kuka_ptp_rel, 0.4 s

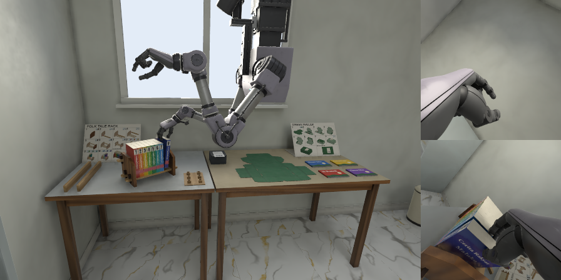R joints 10 1 102 17 -65 -39, 565 -239 1027, 29 -11 -95, 81 56 18, 21, tips 14 29 124, 22 64 126, 5 65 125, -12 43 56, -28 41 50. L joints 32 13 132 6 -75 0, 578 315 1442, 78 11 -62, -63 11 -77, 12, tips 15 -27 124, 22 -65 126, 5 -43 74, -11 -40 66, -27 -38 59. Torso joints 638. Base. Camera 375 1206 1438, -8 -96 -28, -100 8 2

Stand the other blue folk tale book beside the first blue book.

R: PTP_REL {A1 -0.25, A2 -0.14, A3 -2.08, A4 0.20, A5 2.22, A6 -0.79}
R: GRIP(6.2)
L: GRIP(12.5)
